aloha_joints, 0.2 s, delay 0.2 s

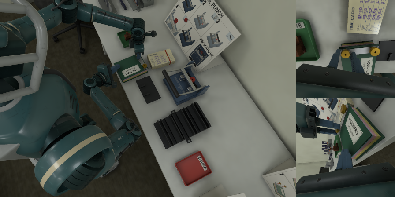R joints 31 -1 -90 84 143 76 -26, 422 130 856, 91 18 -37, -25 -49 -84, 0. L joints 76 17 -99 61 84 -73 -168, 556 114 862, 0 1 -100, -56 -83 -1, 31. Torso joints 464. Base. Camera 132 -342 1745, 30 24 -93, 72 -69 5
[1.324, 0.304, -1.722, 1.068, 1.458, -1.267, -2.938, 0.28, 0.547, -0.016, -1.578, 1.468, 2.496, 1.326, -0.457, 0.00, 0.464, 0.000, 0.000, 0.000]

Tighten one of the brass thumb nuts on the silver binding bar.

[1.327, 0.302, -1.728, 1.065, 1.466, -1.266, -2.459, 0.28, 0.546, -0.015, -1.577, 1.462, 2.507, 1.324, -0.461, 0.00, 0.463, 0.000, 0.000, 0.000]
